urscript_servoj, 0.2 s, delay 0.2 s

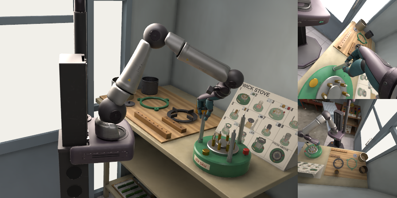R joints -7 29 -28 88 38 96 -143, 460 -14 197, 0 0 -100, -42 91 1, 4, tips 15 33 124, 16 58 125, 7 45 63, -10 43 56, -22 41 51. Torso joints 617. Base. Camera -98 -1204 776, 23 90 -37, 97 -22 6
servoj([-0.1172, 0.5031, -0.4929, 1.5358, 0.6616, 1.6786, -2.4922])
rq_move(244)
set_thumb([0.015, 0.033, 0.124])
set_index([0.016, 0.058, 0.125])
set_middle([0.007, 0.045, 0.063])
set_ring([-0.010, 0.043, 0.056])
set_little([-0.022, 0.041, 0.051])
set_torso([0.617])
set_base([0.000, 0.000, 0.0000])

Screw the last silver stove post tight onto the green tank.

servoj([-0.2100, 0.2792, -0.6251, 1.8527, 0.8867, 1.1918, -1.9152])
rq_move(255)
set_thumb([0.017, 0.053, 0.117])
set_index([0.019, 0.039, 0.118])
set_ring([-0.010, 0.043, 0.055])
set_little([-0.021, 0.041, 0.051])
